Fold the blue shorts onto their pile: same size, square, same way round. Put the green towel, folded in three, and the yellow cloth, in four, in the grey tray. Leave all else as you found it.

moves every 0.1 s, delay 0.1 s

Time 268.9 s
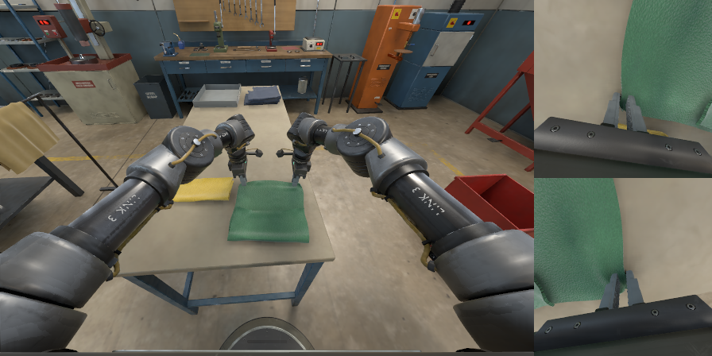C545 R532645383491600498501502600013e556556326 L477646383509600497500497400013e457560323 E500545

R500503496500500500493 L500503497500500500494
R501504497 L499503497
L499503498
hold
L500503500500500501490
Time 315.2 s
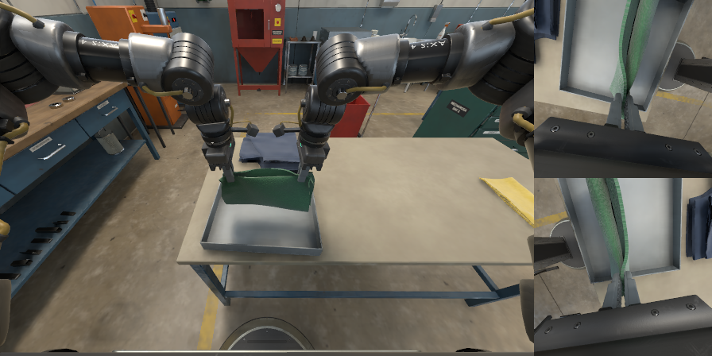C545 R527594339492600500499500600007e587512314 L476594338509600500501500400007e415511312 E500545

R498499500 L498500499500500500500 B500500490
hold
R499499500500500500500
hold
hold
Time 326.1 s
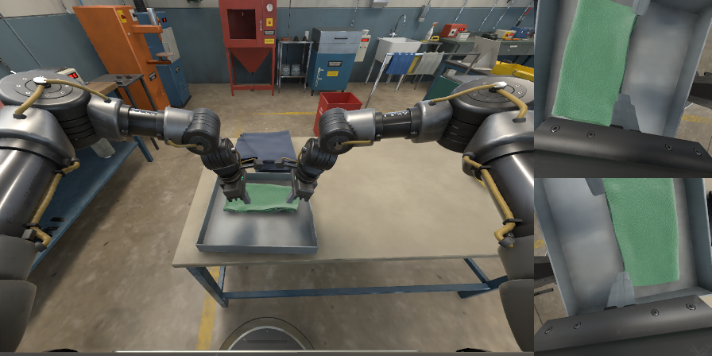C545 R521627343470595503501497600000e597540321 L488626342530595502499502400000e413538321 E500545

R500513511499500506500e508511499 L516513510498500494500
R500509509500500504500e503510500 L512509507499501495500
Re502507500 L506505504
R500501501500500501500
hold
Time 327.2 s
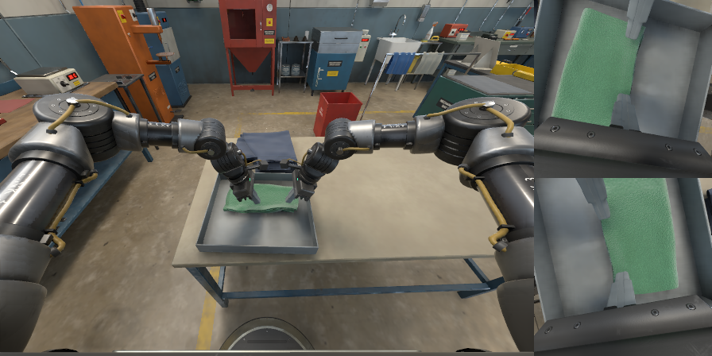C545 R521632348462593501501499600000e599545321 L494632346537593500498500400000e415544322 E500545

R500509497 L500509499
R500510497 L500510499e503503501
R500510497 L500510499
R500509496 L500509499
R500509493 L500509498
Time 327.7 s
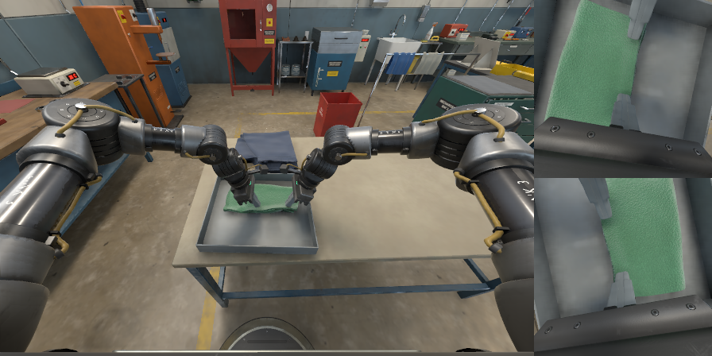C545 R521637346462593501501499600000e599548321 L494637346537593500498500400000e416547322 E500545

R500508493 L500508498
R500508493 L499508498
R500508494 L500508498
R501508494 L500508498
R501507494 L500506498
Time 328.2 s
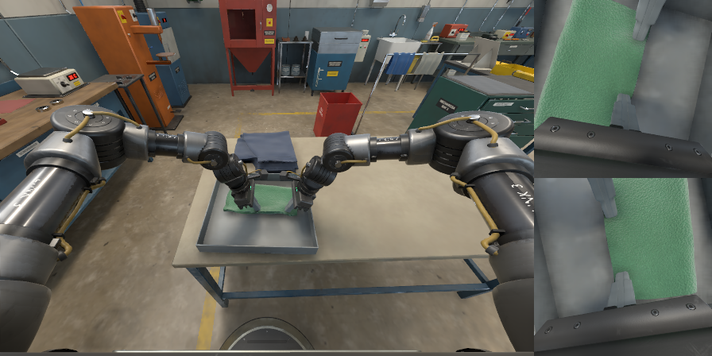C545 R521641343462593501501499600000e600551321 L494641345537593500498500400000e416550323 E500545

R500505495499500500500 L500505499
R500504497 L500503499
hold
hold
hold
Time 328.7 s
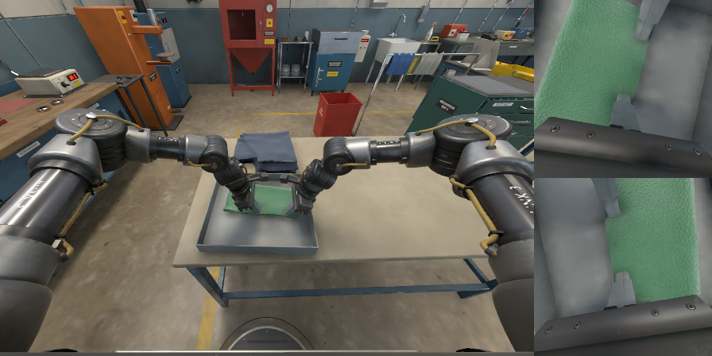C545 R521642342462593501501499600000e600552321 L494643345538593500498501400000e416551323 E500545

R500498499 L500496500
R500491499 L500489500
R500482499 L500480500
R500475499e502480498 L499474499
R498471498e500477498 L498471497
R496471497 L496472495500500501500
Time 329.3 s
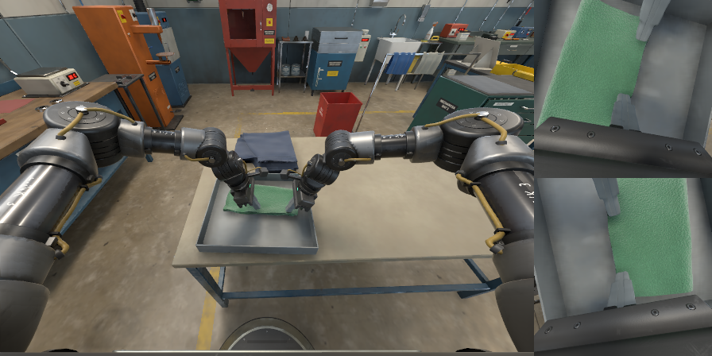C545 R521634342462593501501500600000e601545320 L493634344537593500498500400000e414544322 E500545

R494472496500500499500 L494472493
R494473496 L493472492500500501500e493476494
R493472496500500498500 L493472492500500501500
R493472495 L494472493500500502500
R493472495 L494473492
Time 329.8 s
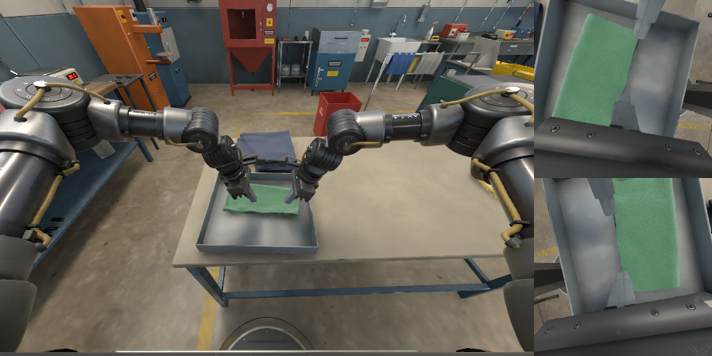C545 R519622340464593501501500600000e599537319 L491621341536593500499501400000e411535319 E500545

R494474495500500499500 L493474493
R495478497 L494478494499500501500
R496484497 L496484495
R498492498e497491498 L498492497
hold
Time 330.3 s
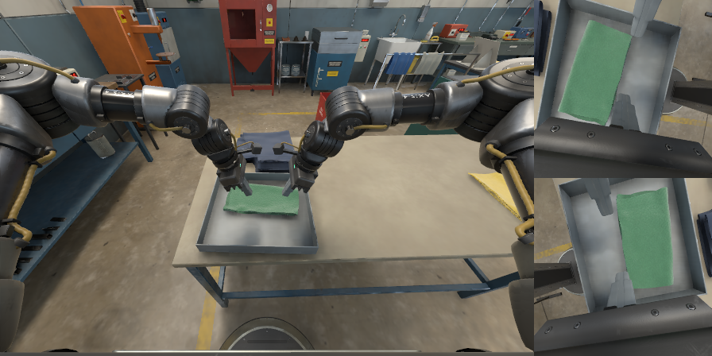C545 R516609338465594501501499600000e597528318 L488609338534594500499500400000e408527316 E500545

L500500500
hold
hold
R500500500 B500500498
B500500493
B500500486
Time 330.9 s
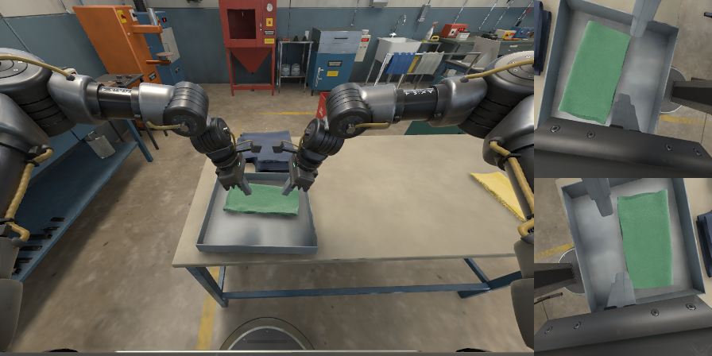C545 R516609338465594501501500600000e597527318 L488609338534594499499500400000e409527317 E500545

B500500479
R502500500 B500500473
B500500466
L501500500 B500500459
B500500452
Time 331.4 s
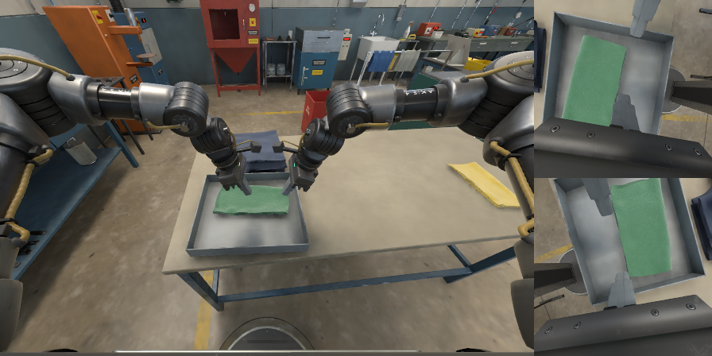C545 R516609338465594501501500600000e599527316 L488609338534594499499500400000e410527318 E500545

B500500447
B500500443
L501499500 B500500437
R501499499 B500500432
B500500427
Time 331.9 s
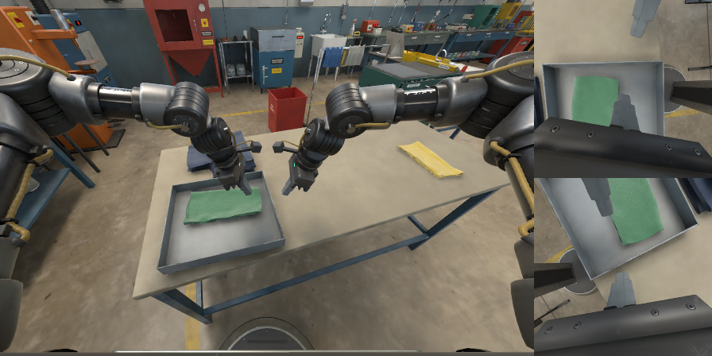C545 R516609338465594501501500600000e600527315 L488609338534594499499500400000e412526319 E500545

L501500499 B500500425
R500500500 B500500420
B500500419
B500500416
B500500414
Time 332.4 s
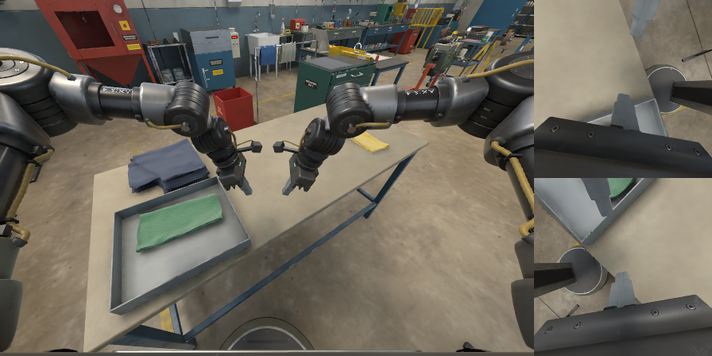C545 R516609338465594501501500600000e601527315 L488609338534594499499500400000e412527319 E500545

R501500499 B500500415
B500500413
B500500415
B500500415
B500500415
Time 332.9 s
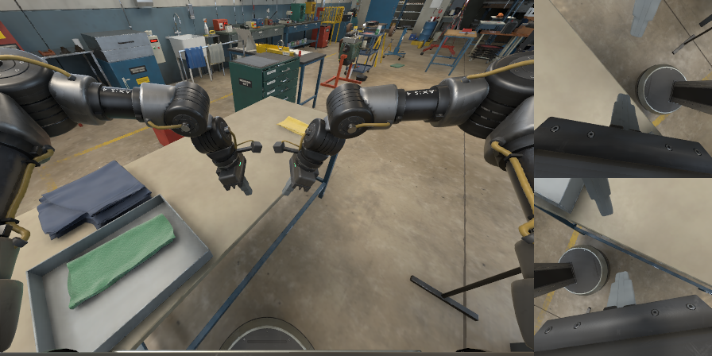C545 R516609338465594501501500600000e601527315 L488609338534594499499500400000e412527319 E500545

B500500418
B500500422
B500500425
B500500428
B500500432
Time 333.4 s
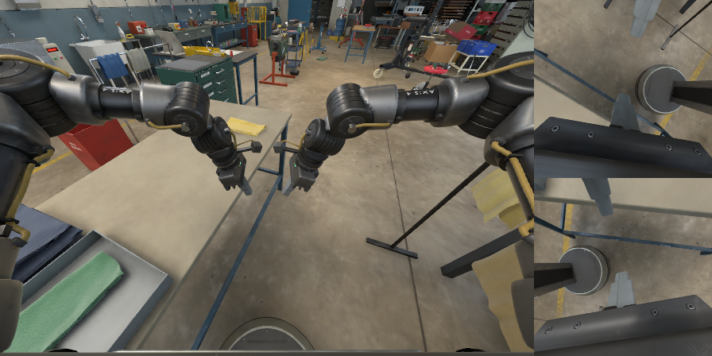C545 R516609338465594501501500600000e597527318 L488609338534594499499500400000e408527316 E500545

B500500438
B500500442
B500500447
R499499500 B500500455
B500500461
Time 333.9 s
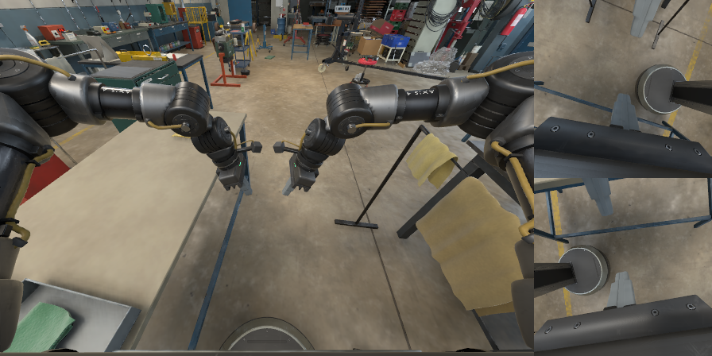C545 R516609338465594501501500600000e599527316 L488609338534594499499500400000e410526318 E500545

B500500467
R499500500 B500500474
L499500500 B500500480
R499500500 B500500488
R498500500 L498500500
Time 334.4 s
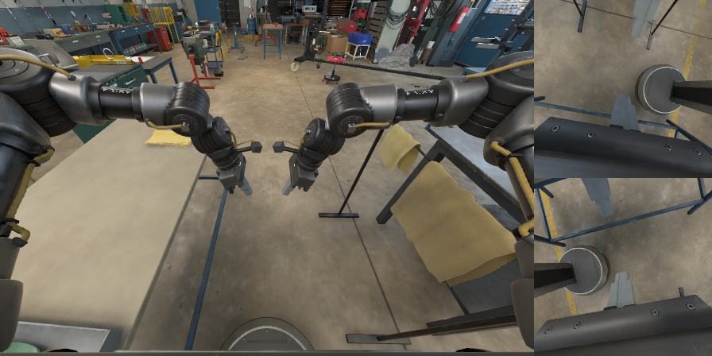C545 R516609338465594501501500600000e597527318 L488609338534594499499500400000e409527317 E500545

hold
hold
hold
hold
hold
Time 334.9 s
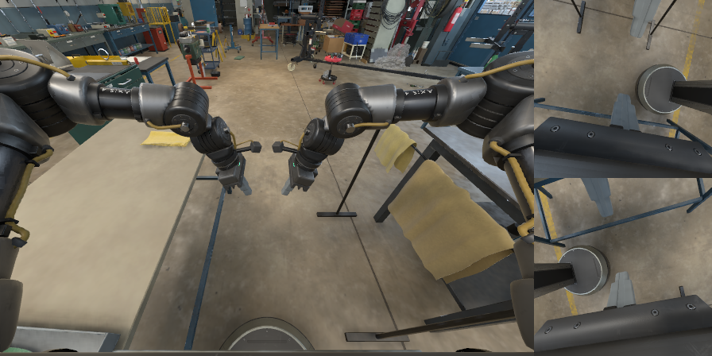C545 R516609338465594501501500600000e597527318 L488609338534594499499500400000e408527316 E500545

B502500500
B506500500
B511500500
B516500500
B521500500
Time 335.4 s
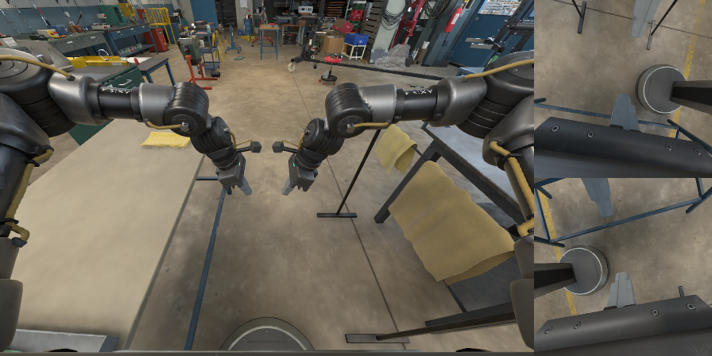C545 R516609338465594501501499600000e597527320 L488609338534594500499500400000e408527318 E500545

B525500500
B529500500
B534500499
B539500499
B543500500
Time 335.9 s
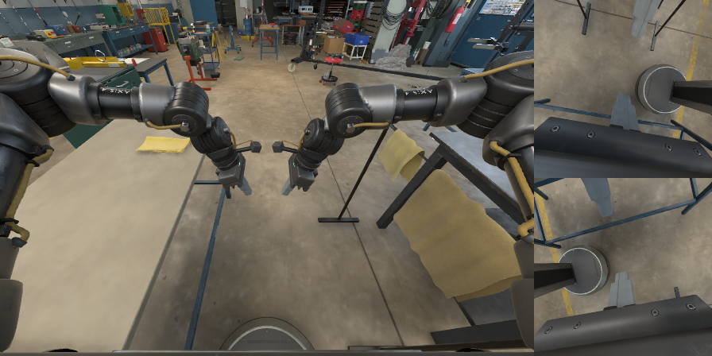C545 R516609338465594501501499600000e597527321 L488609338534594500499500400000e408527319 E500545

B547500500
B551500500
B553500500
B557500500
B561500500
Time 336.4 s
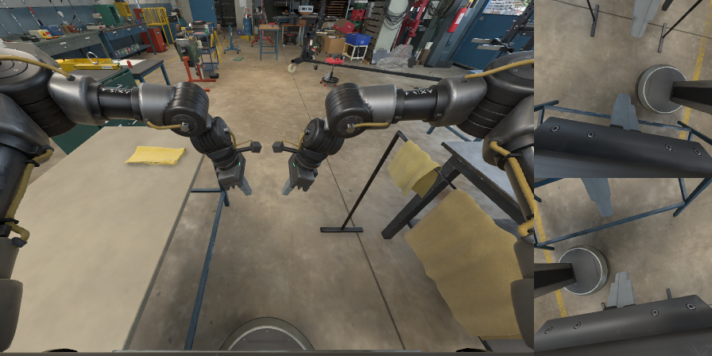C545 R516609338465594501501499600000e597527322 L488609338534594499499500400000e408527320 E500545

B563500500
B567500499
B568500499
B571500500
B572500500
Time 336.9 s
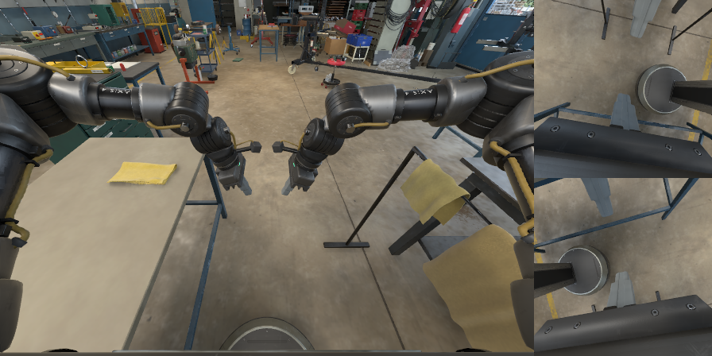C545 R516609338465594501501500600000e597527322 L488609338534594499499500400000e408527320 E500545

B573500500
B575500499
B576500500
B575500500
B577500500
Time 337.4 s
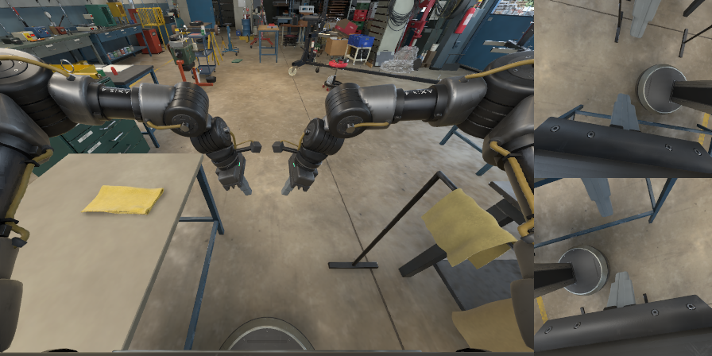C545 R516609338465594501501500600000e597527322 L488609338534594499499500400000e408527320 E500545

B576500499
B577500499
B576500500
B574500500
B574500500
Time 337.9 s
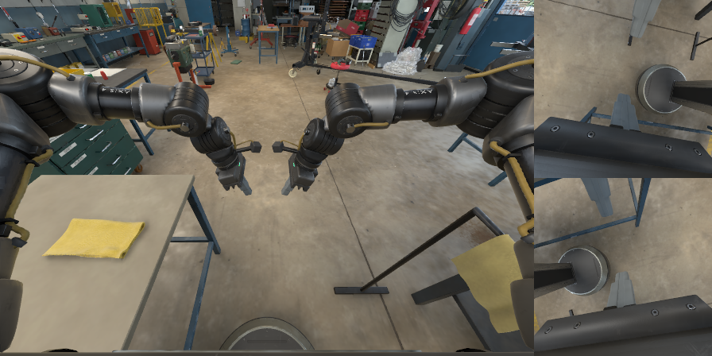C545 R516609338465594501501500600000e597527322 L488609338534594499499500400000e408527320 E500545

B571500499
B570500499
B567500500
B566500500
B562500500
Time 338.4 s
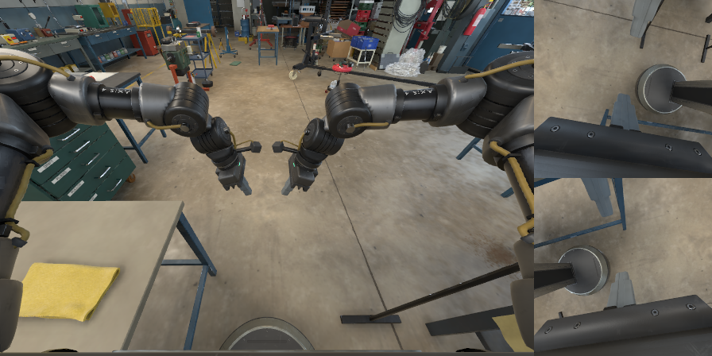C545 R516609338465594501501500600000e597527321 L488609338534594499499500400000e408527320 E500545

B560500500
B556500500
B554500499
B550500499
B546500500
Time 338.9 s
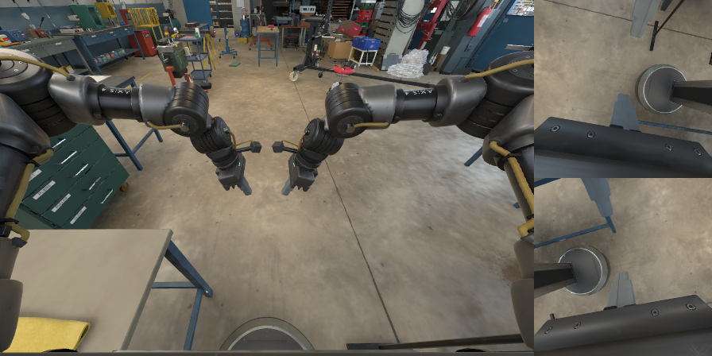C545 R516609338465594501501500600000e597527321 L488609338534594499499500400000e408527319 E500545

B542500500
B538500500
B533500500
B529500500
B525500500
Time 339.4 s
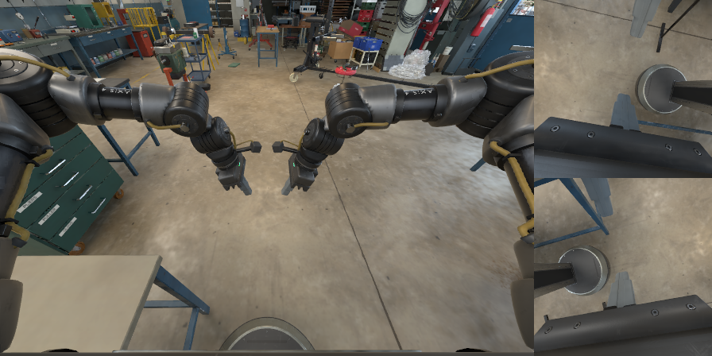C545 R516609338465594501501500600000e597527319 L488609338534594499499500400000e408527318 E500545

B519500500
B515500500
B510500500
B506500500
B501500501
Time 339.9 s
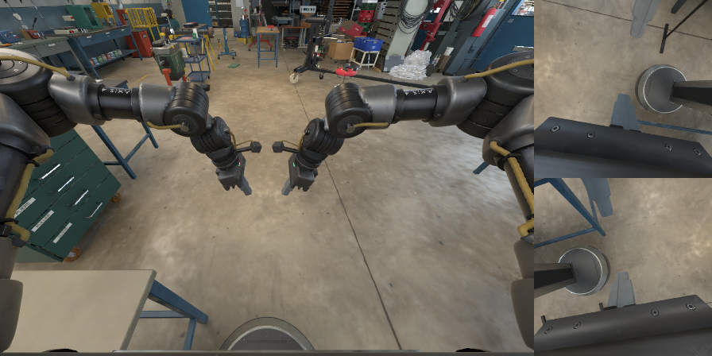C545 R516609338465594501501500600000e597527318 L488609338534594499499500400000e408527316 E500545

B500500506
B500500513
B500500521
R498500501 B500500528
L498500500 B500500535
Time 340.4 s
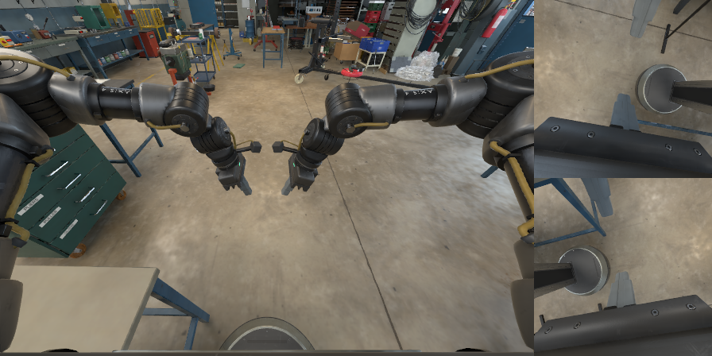C545 R516609338465594501501500600000e595527319 L488609338534594499499500400000e407527315 E500545

B500500541
B500500547
R499500499 B500500553
B500500558
L499500500 B500500563
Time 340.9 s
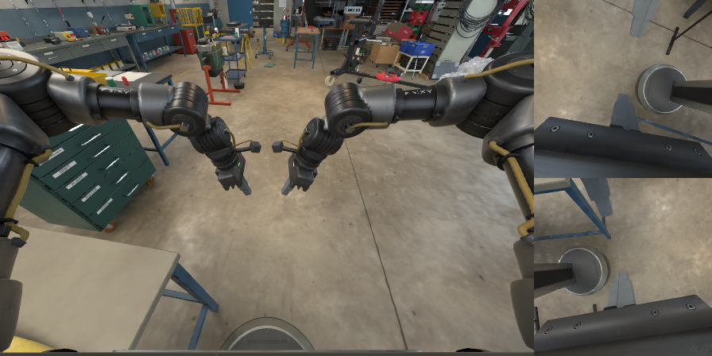C545 R515609338465594501501500600000e594527320 L487609338534594499499500400000e405527314 E500545

B500500568
B500500573
B500500576
B500500578
B500500582
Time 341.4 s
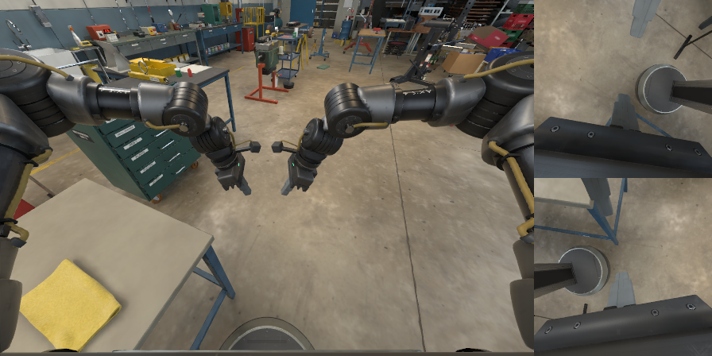C545 R515609338465594501501500600000e593527321 L487609338534594499499500400000e405527313 E500545

B500500585
R499499500 B500500585
L499500499 B500500586
B500500587
R500500499 B500500587
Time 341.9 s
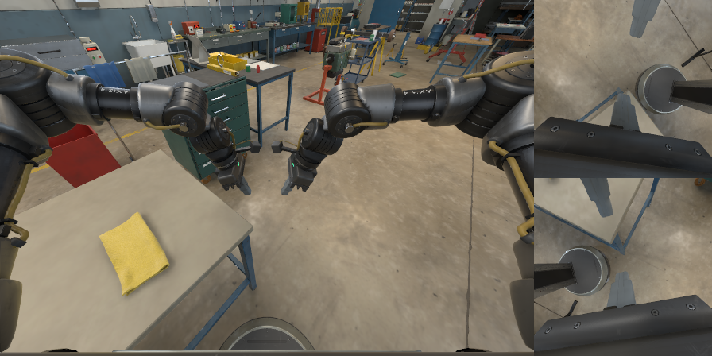C545 R515609338465594501501500600000e593527321 L487609338534594499499500400000e404527313 E500545

B500500585
B500500583
B500500582
B500500580
B500500578
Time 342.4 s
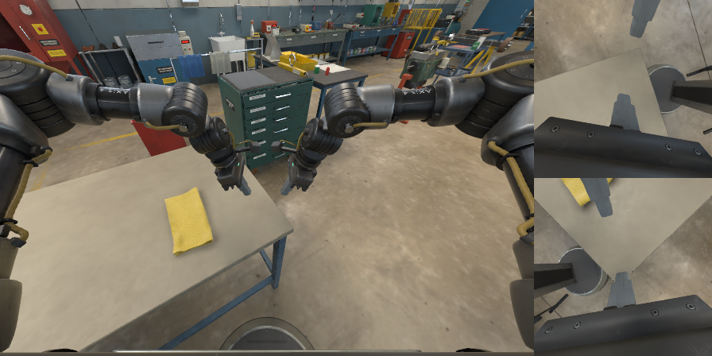C545 R515609338465594501501500600000e593527321 L487609338534594499499500400000e404527313 E500545

B500500572
B500500568
L501499500 B500500563
B500500559
R501500500 B500500554
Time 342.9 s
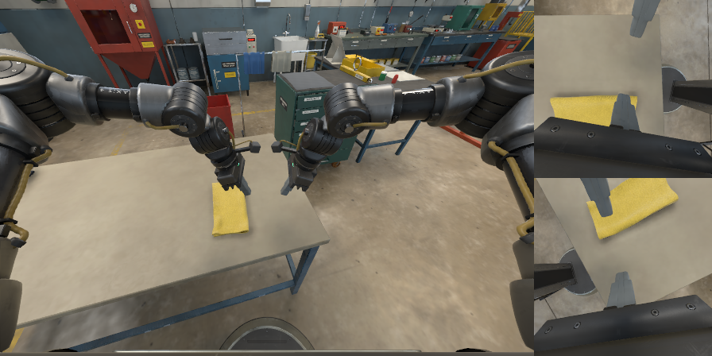C545 R515609338465594501501500600000e594527320 L487609338534594499499500400000e405527314 E500545

B500500547
L501500500 B500500542
B500500535
B500500528
R502500499 B500500521
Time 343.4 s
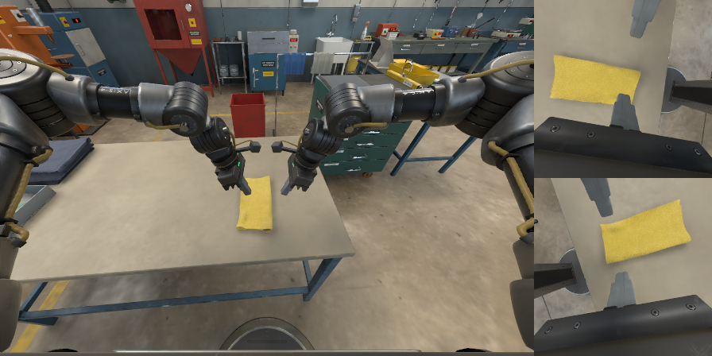C545 R515609338465594501501500600000e596527319 L488609338534594499499500400000e407527315 E500545

L501500500 B500500515
L502500500 B500500508
R501499500
hold
hold
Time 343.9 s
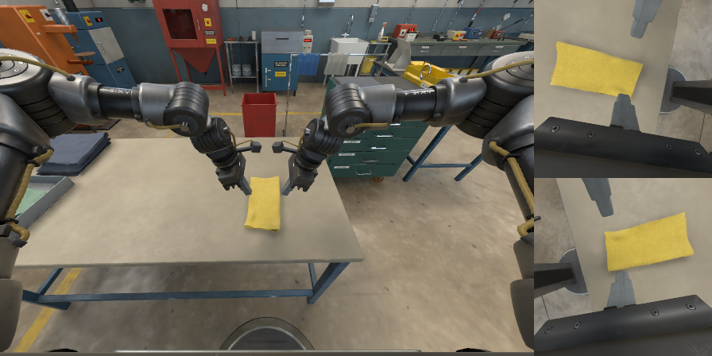C545 R516609338465594501501500600000e597527318 L488609338534594499499500400000e408527316 E500545

hold
hold
R498504498500500500540 L500504498501500500540
R497509495501501500540 L500509496501501500540
R494516492502501499540 L499516493502501500540
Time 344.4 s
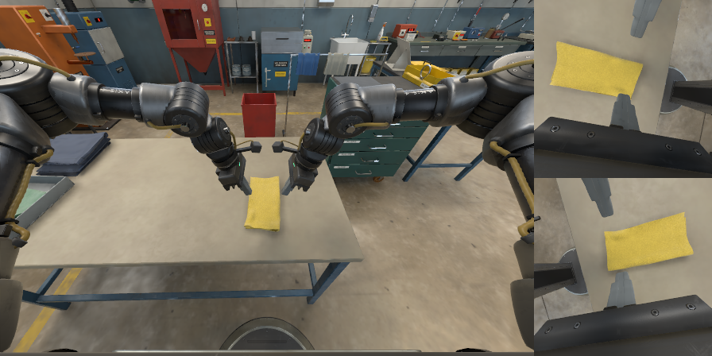C545 R515609338465594501501500600000e597528318 L488609338534594500499500400000e408527316 E500545

R493520491503502499538 L498520492502502500532
R491522490502502499500 L498522491502502501500
R491523489502502499500 L498522491503502501500
R492522489502501499500 L499522491
R493522490503502499500 L499522491503501500500
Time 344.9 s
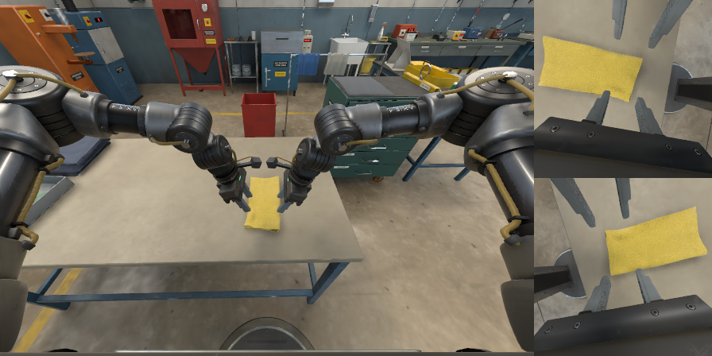C545 R512620332467594506505496600045e592535321 L487620333533594503495505400045e408534318 E500545

R492523491503502499500 L500523492503502500500
R493524492503502499500e488514505 L500524493503503500500e503515504
R494525493503502500500e489514505 L501525495503503500500e504514503
R495524494503503500500 L502524496503502500500
R497520495503502500500 L502520496503502500500
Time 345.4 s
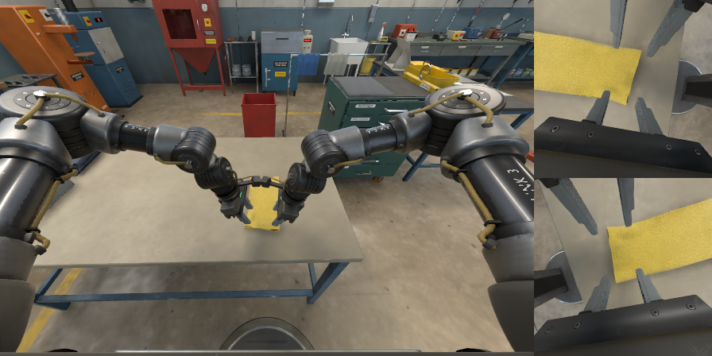C545 R508632329468594512508490599045e586543324 L487632330533594506492509401045e409542320 E500545

R497514496502502500500 L502515497
R499507498 L500508498501501500500
R500503499501500500500 L500503499
R500500500
hold
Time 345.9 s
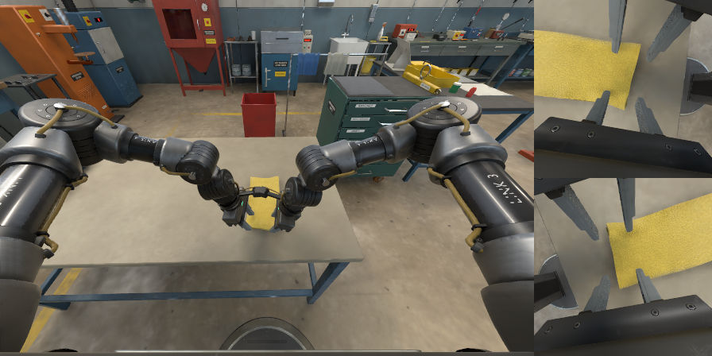C545 R507637327469594515510488599045e584546325 L488637329533594508490512401045e409545320 E500545

hold
R500502500 L500501500
R500504500 L500504500
R500507500 L500507500
R500508500 L500508500
R500509500 L500509500
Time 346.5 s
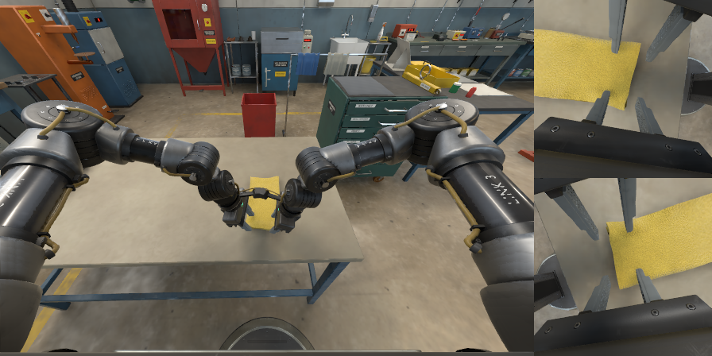C545 R507639327469594515510488599045e584548325 L488639329533594508490512401045e409547321 E500545

R500509500 L500509500
R500509500 L500509500
R500509500 L500509500
R500508499 L500508500
R500505500 L500506500
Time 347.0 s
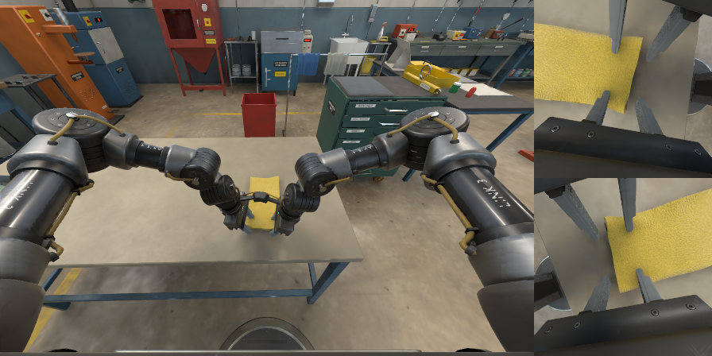C545 R507644327469594515510488599045e584552325 L488644329533594508490512401045e409551321 E500545

R500502500
hold
hold
R500502501500500500487 L500502501500500500487
R501501502
R501501503 L500501503
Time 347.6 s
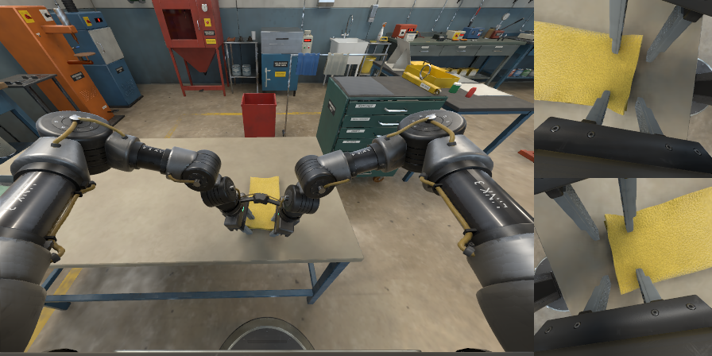C545 R507644328469594515510488599044e584552325 L488644330533594508490512401045e409551321 E500545

R500501504 L500501504
R500501503 L500501503
R500501503 L500501503
hold
hold
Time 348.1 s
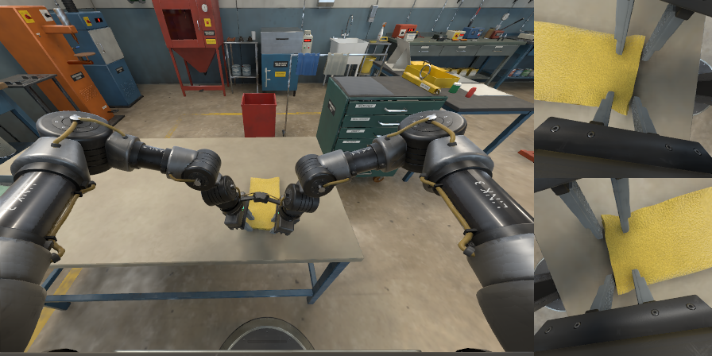C545 R507644329469594515510487599032e584552325 L488644331533594508490512401032e410551321 E500545

hold
R500500502500500500490 L500501502500500500490
R501500503499500500490 L501501503500500500490
R501501504499500500490 L501502504500500500490
R501501504500500500497 L500502503500500500495
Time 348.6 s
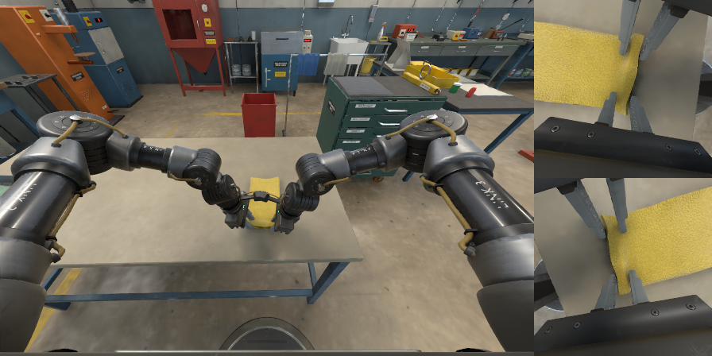C545 R507644330469594515510488599022e585552325 L488644332534594508490513401023e410551321 E500545

hold
R500501502 L500502502
hold
hold
hold
hold
